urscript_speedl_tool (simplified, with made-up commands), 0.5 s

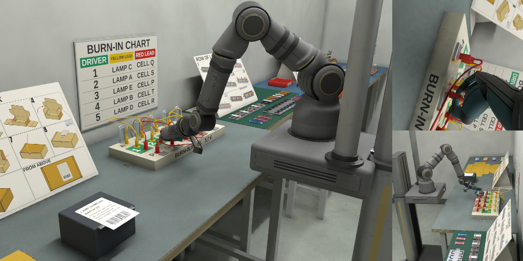R -72 446 1213, 5 58 81, -100 -1 6, 2, tips 13 28 89, 15 48 91, 6 37 53. Base. Camera 499, 1 32 95, 100 -2 0

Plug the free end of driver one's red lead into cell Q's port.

speedl(in_tool([0.009, -0.002, 0.003, 0.00, 0.00, 0.00]), a=5)
rq_move(255)
set_thumb([0.001, 0.012, -0.007])
set_index([0.003, -0.012, -0.012])
set_middle([0.000, 0.000, 0.000])
set_base([0.000, 0.000, 0.000])
